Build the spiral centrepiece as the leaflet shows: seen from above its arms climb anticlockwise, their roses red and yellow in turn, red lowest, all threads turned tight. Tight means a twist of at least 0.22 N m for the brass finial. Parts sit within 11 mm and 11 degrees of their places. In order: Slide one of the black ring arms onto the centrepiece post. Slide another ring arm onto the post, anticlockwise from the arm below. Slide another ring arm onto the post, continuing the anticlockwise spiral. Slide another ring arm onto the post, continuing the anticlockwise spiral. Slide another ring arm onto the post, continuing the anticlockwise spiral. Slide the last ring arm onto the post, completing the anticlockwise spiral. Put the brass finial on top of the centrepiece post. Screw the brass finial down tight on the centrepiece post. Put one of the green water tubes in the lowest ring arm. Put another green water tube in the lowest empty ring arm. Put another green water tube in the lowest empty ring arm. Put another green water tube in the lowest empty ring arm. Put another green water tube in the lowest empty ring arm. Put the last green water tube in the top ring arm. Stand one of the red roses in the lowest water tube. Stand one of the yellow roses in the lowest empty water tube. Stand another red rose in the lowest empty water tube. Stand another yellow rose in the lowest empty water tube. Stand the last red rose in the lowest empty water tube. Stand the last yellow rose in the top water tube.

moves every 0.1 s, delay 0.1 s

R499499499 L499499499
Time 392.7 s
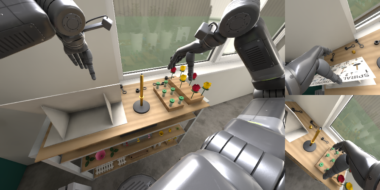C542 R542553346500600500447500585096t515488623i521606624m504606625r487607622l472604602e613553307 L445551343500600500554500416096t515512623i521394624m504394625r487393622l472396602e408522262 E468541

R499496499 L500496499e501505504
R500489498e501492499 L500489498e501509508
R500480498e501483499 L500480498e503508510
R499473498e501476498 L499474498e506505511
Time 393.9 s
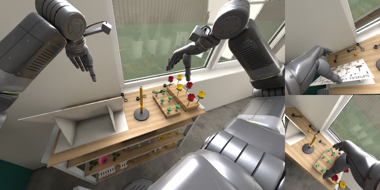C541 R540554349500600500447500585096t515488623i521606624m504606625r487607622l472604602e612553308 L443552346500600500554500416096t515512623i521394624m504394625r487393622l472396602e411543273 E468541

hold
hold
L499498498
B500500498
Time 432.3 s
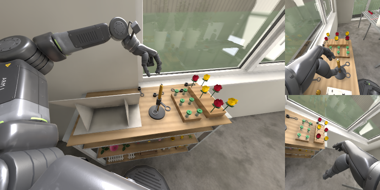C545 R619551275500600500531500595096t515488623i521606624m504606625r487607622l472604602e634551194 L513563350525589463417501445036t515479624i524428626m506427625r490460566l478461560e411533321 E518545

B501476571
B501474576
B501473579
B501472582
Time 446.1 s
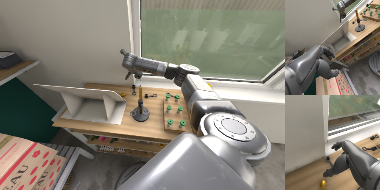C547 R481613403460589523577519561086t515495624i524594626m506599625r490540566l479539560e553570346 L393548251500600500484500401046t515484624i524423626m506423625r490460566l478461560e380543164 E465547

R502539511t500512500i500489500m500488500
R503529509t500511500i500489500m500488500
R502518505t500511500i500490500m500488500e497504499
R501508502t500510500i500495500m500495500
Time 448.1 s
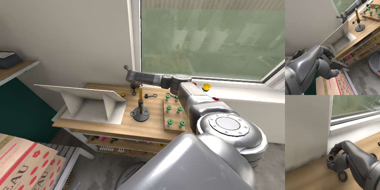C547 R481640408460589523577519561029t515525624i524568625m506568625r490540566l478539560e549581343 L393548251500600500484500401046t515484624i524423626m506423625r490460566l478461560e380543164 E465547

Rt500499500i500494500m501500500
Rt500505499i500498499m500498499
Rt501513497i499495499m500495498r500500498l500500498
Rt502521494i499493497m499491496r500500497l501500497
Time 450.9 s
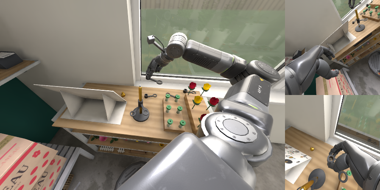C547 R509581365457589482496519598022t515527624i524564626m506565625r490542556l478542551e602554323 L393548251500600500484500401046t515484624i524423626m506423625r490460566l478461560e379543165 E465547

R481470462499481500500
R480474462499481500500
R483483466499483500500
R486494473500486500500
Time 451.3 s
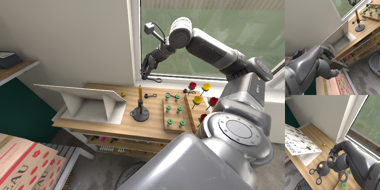C547 R502569349464589471470519594022t515527624i524564626m506565625r490542556l478542551e598553326 L393548251500600500484500401046t515484624i524423626m506423625r490460566l478461560e380543165 E465547

R490504481500490500500
R495511491
R499511497499498500500
R500506500
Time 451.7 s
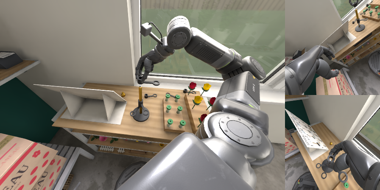C547 R498569340469589466457518588022t515527624i524564626m506565625r490542556l478542551e597553328 L393548251500600500484500401046t515484624i524423626m506423625r490460566l478461560e380543165 E465547

hold
R500500501
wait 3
R499500501
hold
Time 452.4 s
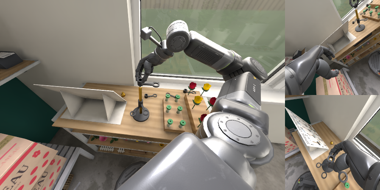C547 R498571340469589465456519588022t515527624i524564626m506565625r490542556l478542551e597554328 L393548251500600500484500401046t515484624i524423626m506423625r490460566l478461560e380543165 E465547

hold
hold
R500499501502501500500
R499500501503501500500
R499504501503501500500
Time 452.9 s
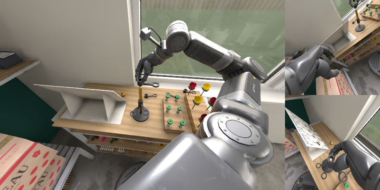C547 R498571340469589467457517588022t515527624i524564626m506565625r490542556l478542551e597554328 L393548251500600500484500401046t515484624i524423626m506423625r490460566l478461560e380543164 E465547

R500508500
R500510501501501500500
R500510501
R500509501501500500500
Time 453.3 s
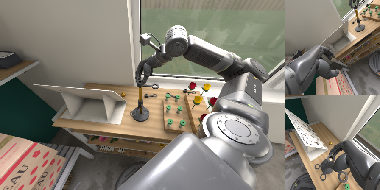C547 R498574341469590469458516589022t515527624i524564626m506565625r490542556l478542551e598554327 L393548251500600500484500401046t515484624i524423626m506423625r490460566l478461560e380543165 E465547

R500509500
R500512500
R500516500
R500522500
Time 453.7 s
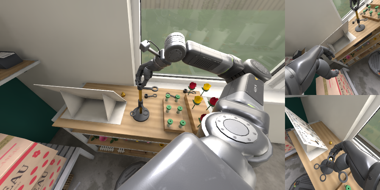C547 R498579341469590470457515589022t515527624i524564626m506565625r490542556l478542551e599555326 L393548251500600500484500401046t515484624i524423626m506423625r490460566l478461560e380543165 E465547

R500528501
R500532500t503520494i498489496r500501500
R500532500
R500530500
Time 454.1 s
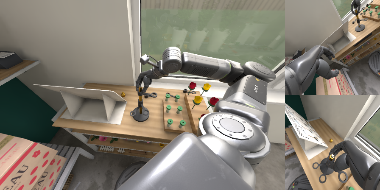C547 R498591341469590470457515589022t516527624i524564625m506565625r490543556l478542551e601556324 L393548251500600500484500401046t515484624i524423626m506423625r490460566l478461560e380543165 E465547

R500527500
R500521500
R500513500
R500506500
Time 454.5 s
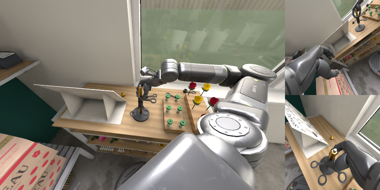C547 R498601341469590470457515589022t516527624i524564625m506565625r490543556l478542551e602557322 L393548251500600500484500401046t515484624i524423626m506423625r490460566l478461560e380543164 E465547

hold
hold
hold
Rt500510498i499494499m500495499
Rt499500500i500499500m500499500
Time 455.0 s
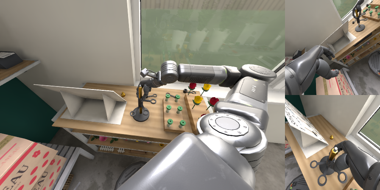C547 R498602341469590470457515589022t516527624i524564625m506565625r490543556l478542551e602557322 L393548251500600500484500401046t515484624i524423626m506423625r490460566l478461560e380543165 E465547

Rt500499500i500501500m500501500
Rt500499500i500502500m500502500
Rt501498500i500502500
Rt500498500i500503500m500503500
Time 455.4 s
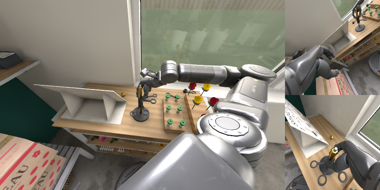C547 R498602341469590470457515589027t516525625i524566626m506567626r490543556l478542551e602557322 L393548251500600500484500401046t515484624i524423626m506423625r490460566l478461560e380543165 E465547

Rt500495500i500506500m500506500r500498503l500499503
Rr500497504
Rt499497500r500498507l501498506
hold
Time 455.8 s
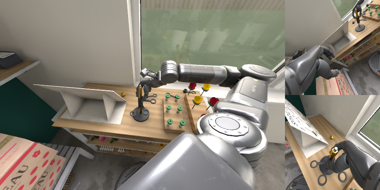C547 R498602341469590470457515589036t516521625i524572626m506573626r490541559l478541554e602557322 L393548251500600500484500401046t515484624i524423626m506423625r490460566l478461560e380543165 E465547

Rr500500504l500500503
Rr500500502l500500502
R499496501r500500502l500500502
R499490501r500500502
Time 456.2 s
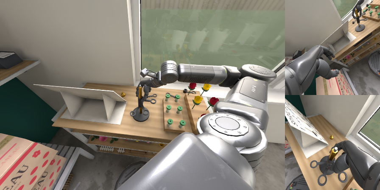C547 R498602341469590470457515589038t515520625i524573626m506573626r490540564l478540558e602557322 L393548251500600500484500401046t515484624i524423626m506423625r490460566l478461560e380543165 E465547

R500482501
R502476501
R507478507501499501500t500499500i500502500m500501500
R516488516502498501500
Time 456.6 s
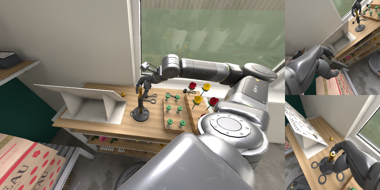C547 R498594341469590470457515589038t515520625i524573626m506573626r490540566l478539559e602556323 L393548251500600500484500401046t515484624i524423626m506423625r490460566l478461560e380543165 E465547

R525501526502497502500
R531512534503496502500
R529519541504496503500
R521523546504496503500
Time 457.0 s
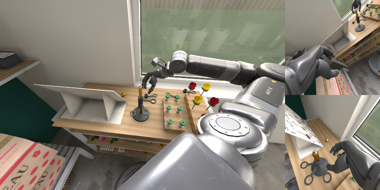C547 R508596352468590472453510588040t515519625i524575626m506574626r490540566l478539559e608552316 L393548251500600500484500401046t515484624i524423626m506423625r490460566l478461560e379543165 E465547

R509524549504496503500
R497525549504495502500
R490531543504496502500
R489539535504497501500e481516521
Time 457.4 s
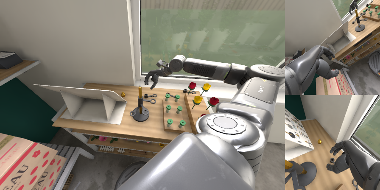C547 R511606372466590474447504585040t515519625i524575626m506574626r490540566l478539559e606555318 L393548251500600500484500401046t515484624i524423626m506423625r490460566l478461560e379543165 E465547

R493546524503498501500e483514517
R496546513e487512512
R498541505
R499528501
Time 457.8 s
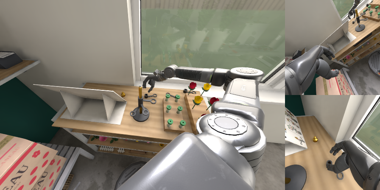C547 R509624380465590476445501583040t515519625i524575626m506574626r490540566l478539559e599561325 L393548251500600500484500401046t515484624i524423626m506423625r490460566l478461560e380543164 E465547

R499516500
R500506500
hold
hold
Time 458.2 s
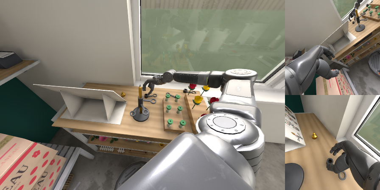C547 R508630381465591476445500583040t515519625i524575626m506574626r490540566l478539559e598563326 L393548251500600500484500401046t515484624i524423626m506423625r490460566l478461560e380543164 E465547

hold
hold
hold
R499499499
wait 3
R500504500
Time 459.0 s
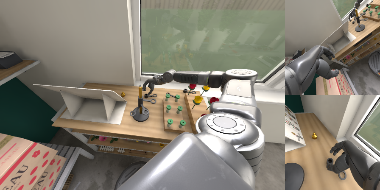C547 R508630381465591477445500583040t515519625i524575626m506574626r490540566l478539559e598563326 L393548251500600500484500401046t515484624i524423626m506423625r490460566l478461560e380543164 E465547

R500510500
R499517500
R499520500t500504500i500496500m500496500
R500519500t500506500i500494500m500494500
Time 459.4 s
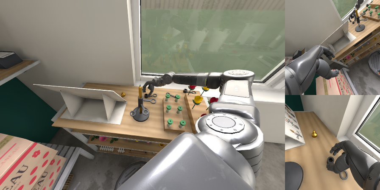C547 R508635381465591476445500583040t515519625i524575626m506574626r490540566l478539559e597564327 L393548251500600500484500401046t515484624i524423626m506423625r490460566l478461560e379543165 E465547

R500514500i500494500
R500507501t500505500i500493500m500494500
R500502500t500505500i500493500m500494500
Ri500493500m500494500
